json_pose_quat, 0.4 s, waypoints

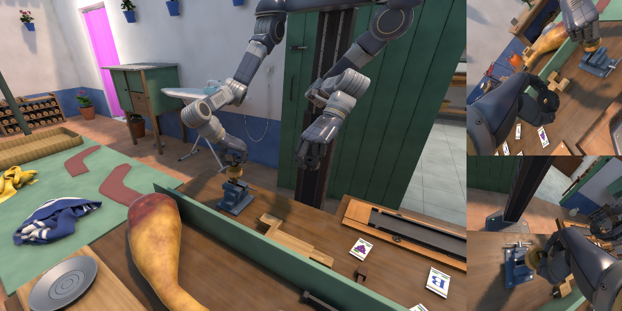R 476 -119 169, 0 0 -100, -81 58 0, 5, tips 18 32 106, 19 60 107, 7 44 71, -10 40 64, -21 40 58. L 415 119 233, 0 0 -100, -94 34 0, 52, tips 15 -13 124, 24 -79 125, 6 -80 126, -10 -43 56, -22 -42 51. Base. Camera 996 284 555, -70 -55 -46, -60 80 -4
{"right": {"position": [0.476, -0.119, 0.169], "rotation": [0.001, 0.458, -0.889, 0.000], "gripper": 0.005, "thumb": [0.018, 0.032, 0.106], "index": [0.019, 0.060, 0.107], "middle": [0.007, 0.044, 0.071], "ring": [-0.010, 0.040, 0.064], "little": [-0.021, 0.040, 0.058]}, "left": {"position": [0.415, 0.119, 0.233], "rotation": [0.000, -0.574, 0.819, -0.002], "gripper": 0.052, "thumb": [0.015, -0.013, 0.124], "index": [0.024, -0.079, 0.125], "middle": [0.006, -0.080, 0.126], "ring": [-0.010, -0.043, 0.056], "little": [-0.022, -0.042, 0.051]}, "base": [0.000, 0.000, 0.000]}

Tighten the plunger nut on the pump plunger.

{"right": {"position": [0.477, -0.121, 0.168], "rotation": [-0.001, 0.074, -0.997, 0.002], "gripper": 0.000, "thumb": [0.019, 0.041, 0.102], "index": [0.020, 0.049, 0.102], "middle": [0.007, 0.044, 0.066], "ring": [-0.010, 0.040, 0.059], "little": [-0.020, 0.039, 0.055]}, "left": {"position": [0.415, 0.118, 0.233], "rotation": [0.001, -0.573, 0.819, -0.001], "gripper": 0.037, "thumb": [0.016, -0.025, 0.123], "index": [0.023, -0.074, 0.125], "middle": [0.006, -0.074, 0.125]}}
